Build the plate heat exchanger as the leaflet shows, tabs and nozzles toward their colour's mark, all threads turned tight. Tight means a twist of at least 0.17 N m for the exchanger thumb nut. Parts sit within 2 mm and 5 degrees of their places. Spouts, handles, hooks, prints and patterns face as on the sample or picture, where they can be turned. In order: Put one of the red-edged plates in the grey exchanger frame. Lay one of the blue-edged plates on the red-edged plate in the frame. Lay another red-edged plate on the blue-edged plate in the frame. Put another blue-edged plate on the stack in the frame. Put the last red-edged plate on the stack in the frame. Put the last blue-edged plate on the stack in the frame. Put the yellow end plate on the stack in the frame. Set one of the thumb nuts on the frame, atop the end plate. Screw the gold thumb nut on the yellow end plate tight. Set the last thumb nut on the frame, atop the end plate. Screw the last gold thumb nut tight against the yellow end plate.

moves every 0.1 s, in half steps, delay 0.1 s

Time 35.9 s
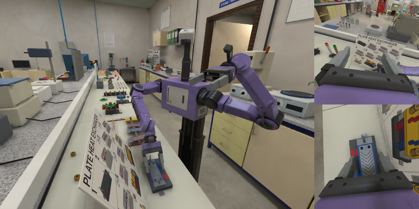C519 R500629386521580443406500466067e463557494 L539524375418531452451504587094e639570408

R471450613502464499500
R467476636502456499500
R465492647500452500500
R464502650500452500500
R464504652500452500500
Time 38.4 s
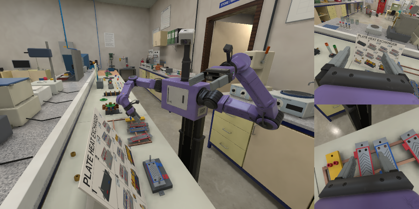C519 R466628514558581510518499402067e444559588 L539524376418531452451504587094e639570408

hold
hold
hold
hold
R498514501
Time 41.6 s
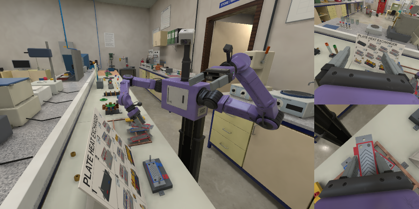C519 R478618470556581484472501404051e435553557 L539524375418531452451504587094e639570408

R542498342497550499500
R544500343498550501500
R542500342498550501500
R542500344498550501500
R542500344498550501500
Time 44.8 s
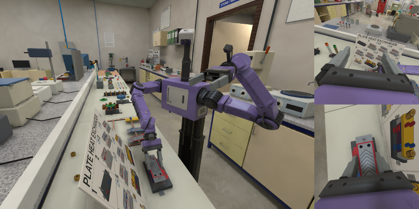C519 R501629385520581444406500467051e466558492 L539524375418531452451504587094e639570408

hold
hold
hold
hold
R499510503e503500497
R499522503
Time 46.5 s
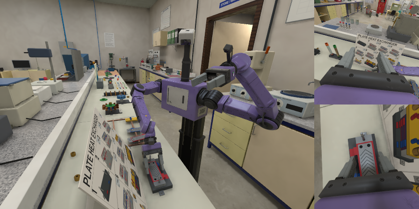C519 R501634385520581444406500467067e467560491 L539524375418531452451504587067e639570408

R500496500
R501478502
R499454503
R498418507
R499388515
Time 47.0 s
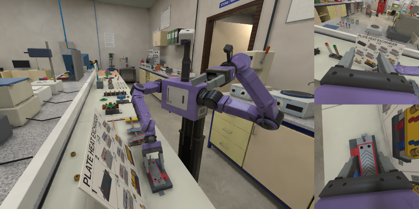C519 R500629385520581444406500467067e466557492 L539524375418531452451504587067e639570408

R502364529
R503354542
R504352552e474400552
R503350559
R503350561
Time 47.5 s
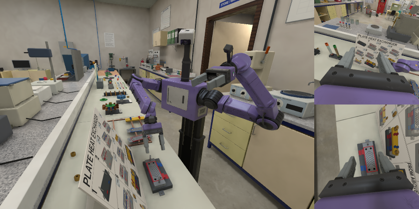C519 R501605391519580444406500467067e462544498 L539524375418531452451504587067e639570408

R504352563
R504352563
R504352563 L496502501
R504352563 L486514507503504497500
R504352563 L469534514505508492500
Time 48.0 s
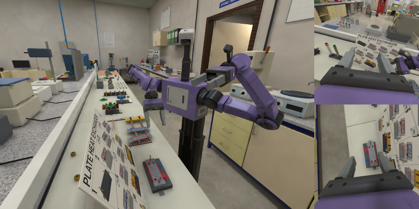C519 R501575404519580444406500467067e458525512 L538524375418531452451504587067e639570408

R504352563 L445562525508514486500
R504352563e513440559 L423586535510518481500
R503354561 L409604542513522478500
R502362557 L402614547513526478500
R503384548 L401620549514528480500
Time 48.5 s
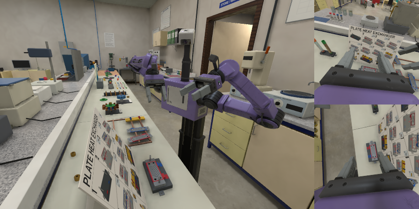C519 R502550414519581444406500467067e459516521 L527537381417542463460503592067e638568407

R503412537 L402622551513528483500
R502446523 L406624552510528486500
L407624554508528488500
L410624557507528491500
L411624560506528493500
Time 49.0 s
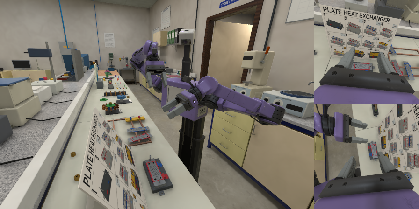C519 R502536420520581444406500467067e462511527 L507563391417553483479499598067e632561401

L414622566505526496500
L416620574504524499500
L419614581503522501500
L422608589501520502500
L424600601499516503500
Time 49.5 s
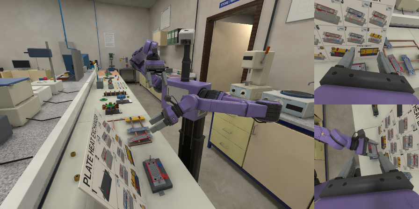C519 R502536420520581444406500467067e462511527 L491585404416555497494497600067e620554394

L428594610499514503500e387484461
L432586621499510503500e375500463
L435578629497506503500
L439568635496502501500
L442560639496498501500
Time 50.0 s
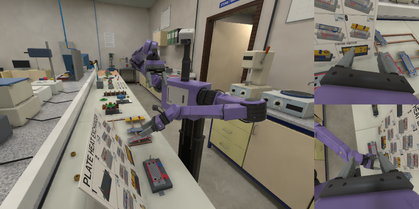C519 R502536420519581444406500467067e462511527 L479601424416555501500499600067e602552389

L448552641497494497500e329530504
L451550644498490494500e320530520
L458548646498486490500e313530541
L462546646501484485500e312524563
L467546647501480480500e317524582
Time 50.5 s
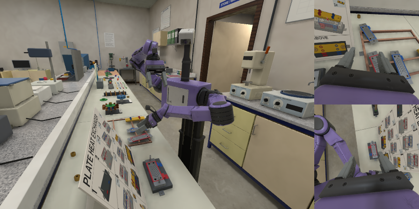C519 R502536420520581444406500467067e462511527 L469612453419559495494501600067e562558391

L469544648502478478500e324524606
L474546648503474473500e338524622
L476544649506474470500e353524633
L481546646508474469500e375522640
L485548638509476471500e401530635
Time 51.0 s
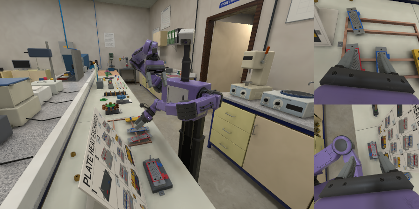C519 R502536420520581444406500467067e462511527 L463620477431571485480501598067e537561408

L491550603507482478500
L495550566504488488500
L499540532
hold
hold
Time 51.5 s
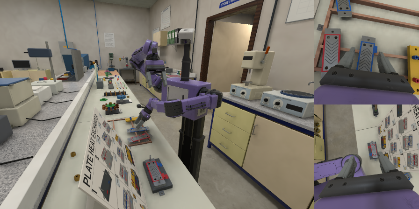C519 R502536420520581444406500467067e462511527 L462630494441579481469500595067e523566428

hold
L500500500
hold
L500502500
L498512501
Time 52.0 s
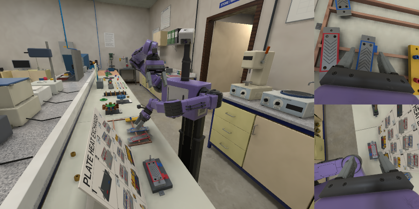C519 R502536420520581444406500467067e462511527 L462630494441579481470500595067e523567428

L496526501
L497536503e498522507
L499538503e498522507
L501530502e500520504
hold
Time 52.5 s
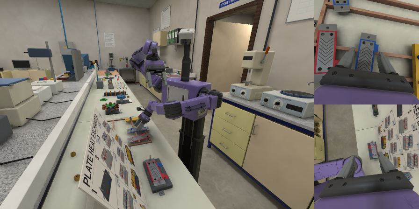C519 R502536420520581444406500467067e462511527 L461636494441579481469500595067e522570429

hold
hold
hold
L500500500500500500460
L500500500500500500460
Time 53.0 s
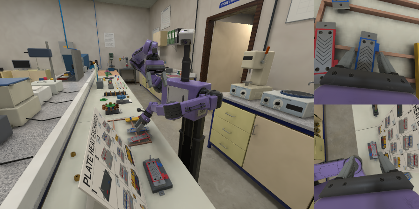C519 R502536420520581444406500467067e462511527 L461637494441579481470500595052e522570429

L500500500500500500460
L500500500500500500490
L500496500500500500490
L500480500500500500490
L500454500
L500418496e505460483
L505396485500504500500e512450468
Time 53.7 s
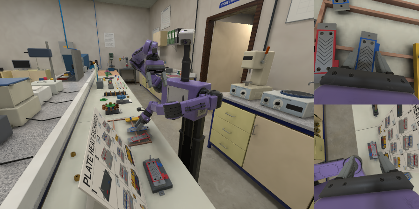C519 R502536420520581444406500467067e462511527 L461634494441579481470500595051e522569429

L518410455498516505500e536462429
L532442420496530512500e568478390
L543476390495542517500e604496359
Re502500499 L548498376496548518500e634506350
Re502498499 L548506371498550518500e659508358
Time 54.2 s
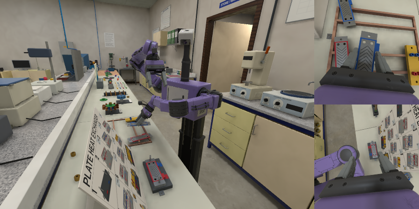C519 R502536420520581444406500467067e462511527 L466620483435575489484500599051e535563409

L547510374497552516500e679502372
L543508375498552511500e683490396
L541506374499554509500
L536502374500554504500
L534498379501554502500
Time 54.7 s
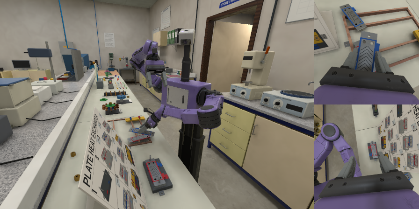C519 R502536420520581444406500467067e462511527 L474622458429569512518502598051e569560389

L526494403500544500500
L517490432500532500500
L514490457502522499500e526432507
L512492470499518498500e507430514
L507494485502516499500e480408527
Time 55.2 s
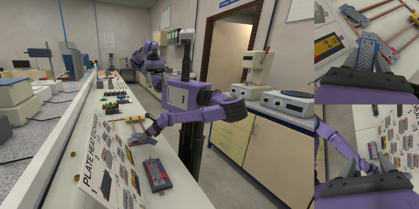C519 R502536420520581444406500467067e462511527 L479621443434569530542501591051e581547388

R500500500 L502500499503516501500e424346571
L509496478499514498500e383286639
L527490439496520495500e378282677
L546480404492530490500
L559480389493542486500
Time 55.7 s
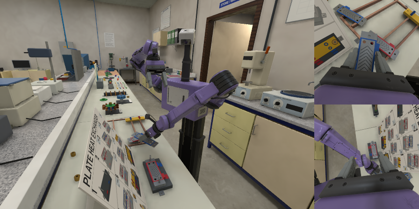C519 R502536420520581444406500467067e462511527 L480621440437569537551501586051e568521403

L563484383493550486500e452462571
L559492376493552488500e460500525
L551496372494554489500
L545500373495554491500
L541502374493554492500e465552468
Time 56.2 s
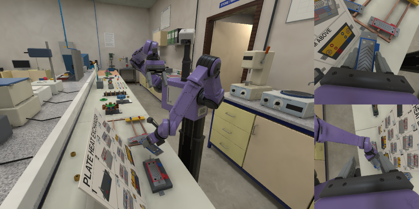C519 R502536420520581444406500467067e462511527 L490618418455574549574501567051e558510418

L540506377492552495500e443558485
L536510384492548495500e420564502
L527520411495536498500e426562506
L514532446497524499500
L506532475
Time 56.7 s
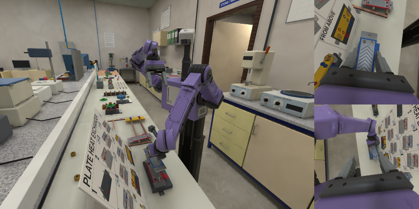C519 R502536420520581444406500467067e462511527 L498619394477579557593500538051e546523415

hold
L503510497498502501500
L502504499
hold
hold
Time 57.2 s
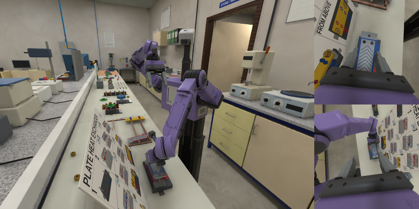C519 R502536420520581444406500467067e462511527 L498623392479579558594500534051e544526414

hold
hold
L501502502502502499500
L501506502
L499512503503502501500
L499518503
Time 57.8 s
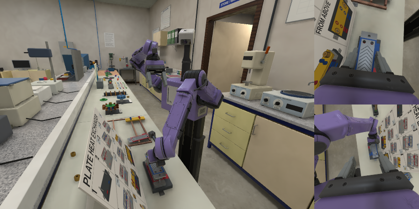C519 R502536420520581444406500467067e462511527 L498623392479579558594500534051e544526414

L500520500
L500522500
L500520500
L500518500
L500514500
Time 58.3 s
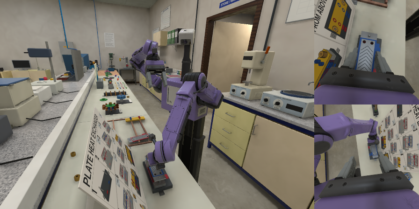C519 R502536420520581444406500467067e462511527 L498627392479578559594500533051e544529413

L500512500
hold
L500506500500500500500
hold
hold
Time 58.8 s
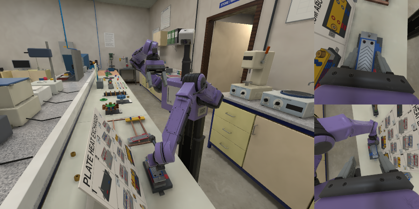C519 R502536420520581444406500467067e462511527 L498629392479579558594501533051e543530412

hold
L500496500503500501500
L500492500505500502500
L500496500
L500502500503500503500
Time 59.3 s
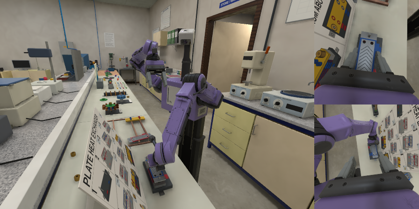C519 R502536420520581444406500467067e462511527 L498628392479578559594500533051e544530412

L501506502
hold
hold
hold
hold
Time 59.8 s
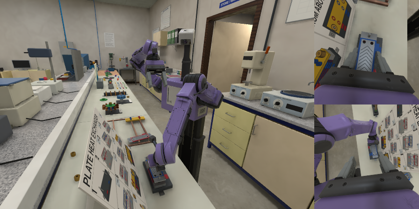C519 R502536420520581444406500467067e462511527 L498629392478578559594501533051e544530412

hold
L500496500504500500500
L500492500
L500492500505500502500
L500496500503500501500
L502500499
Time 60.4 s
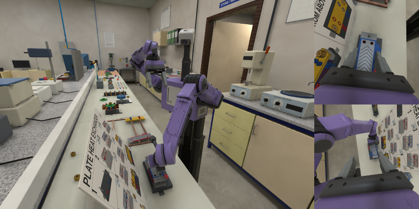C519 R502536420520581444406500467067e462511527 L498628392478576561594501533051e544530411

hold
L503502501
hold
L501502502
hold
L498500501
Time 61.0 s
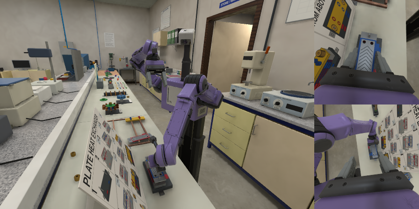C519 R502536420520581444406500467067e462511527 L498629392477576561594501533051e544530411

L498500501
hold
L499502498
L500502500
L502504499
hold
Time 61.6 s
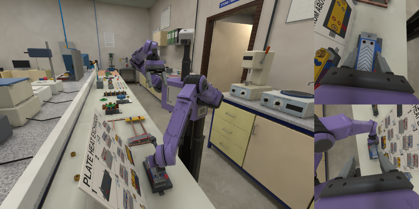C519 R502536420520581444406500467067e462511527 L498629392478576561594501533051e544531410

hold
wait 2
L499510503
L499518503
L499522503
L500520500
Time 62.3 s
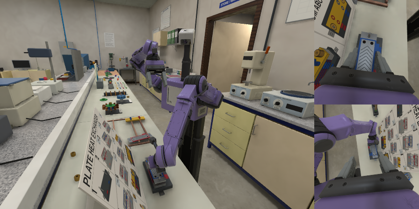C519 R502536420520581444406500467067e462511527 L498631392478576561594501533051e544532410

L500514500
hold
hold
hold
hold
L500502500502500499516
